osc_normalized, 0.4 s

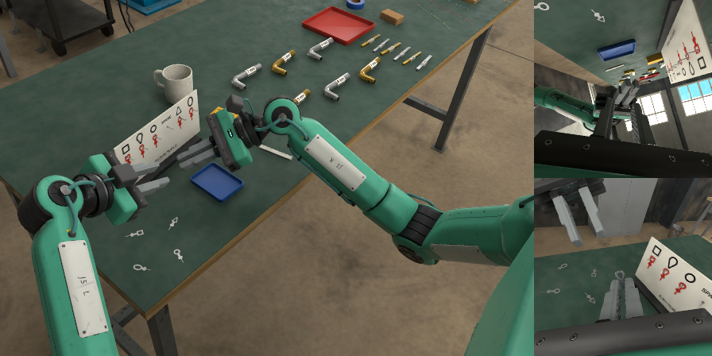R 715 -213 115, 60 69 -40, 80 -48 36, 7. L 704 -126 151, -5 -91 -40, 88 -23 41, 24. Camera 215 278 761, 38 -60 -71, -82 -56 4

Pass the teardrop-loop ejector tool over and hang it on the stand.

[0.062, -0.177, -0.008, 0.099, 0.300, -0.614, 0.86, -0.032, 0.153, 0.053, 0.000, 0.000, 0.000, 0.57]
